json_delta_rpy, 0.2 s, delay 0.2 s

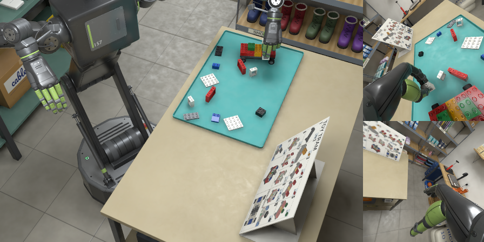R 368 -325 1263, 0 0 -100, 100 0 0, 96, tips 15 -12 123, 21 106 124, 4 106 125, -13 107 122, -28 104 102. L 378 602 934, 0 0 -100, -72 70 0, 10, tips 15 -34 124, 23 -60 125, 7 -59 125, -10 -42 56, -22 -41 51. Base. Camera 1391 -532 2323, -52 34 -78, 58 81 -3

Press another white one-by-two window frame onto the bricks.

{"left": {"position": {"x": -8.7, "y": 7.9, "z": -5.2}, "rotation": {"roll": -0.3, "pitch": 0.2, "yaw": 0.2}, "grip": 0.00}}
